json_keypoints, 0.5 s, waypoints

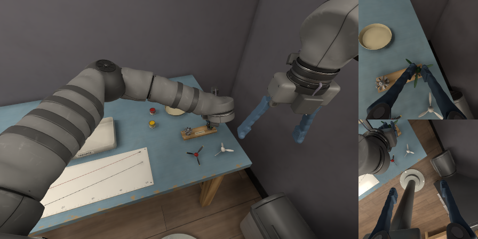R 367 -195 308, 0 0 -100, 0 -100 0, 124. L 618 -93 86, 59 -4 -81, -7 -100 0, 16. Camera 99 8 626, 68 7 -73, 10 -99 0
{"right": {"points": [367.2, -195.5, 427.8, 367.3, -123.3, 307.9, 367.0, -267.3, 307.7]}, "left": {"points": [547.2, -88.6, 182.4, 616.6, -111.2, 85.5, 619.1, -75.5, 85.5]}}

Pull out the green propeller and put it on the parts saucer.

{"right": {"points": [367.1, -195.4, 427.8, 367.2, -123.3, 307.9, 366.9, -267.3, 307.7]}, "left": {"points": [546.5, -88.4, 209.0, 616.5, -103.4, 112.2, 617.9, -83.0, 112.2]}}
